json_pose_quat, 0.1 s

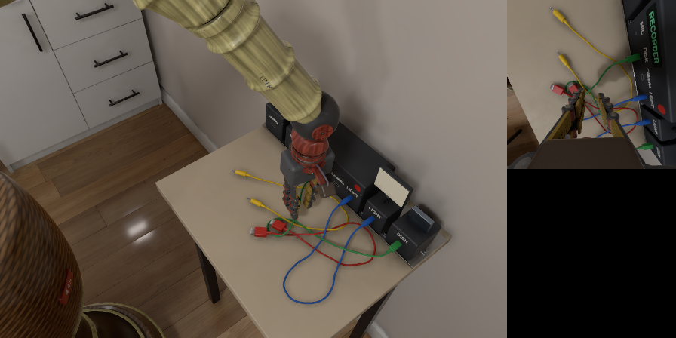R 660 178 78, 0 4 -100, 94 35 1, 27. Camera 541 -319 828, 2 63 -78, 100 -5 -1
{"arm": {"position": [0.660, 0.178, 0.078], "rotation": [0.014, -0.571, -0.821, -0.015], "gripper": 0.027}}

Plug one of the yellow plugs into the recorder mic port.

{"arm": {"position": [0.621, 0.203, 0.076], "rotation": [0.014, -0.440, -0.898, -0.009]}}
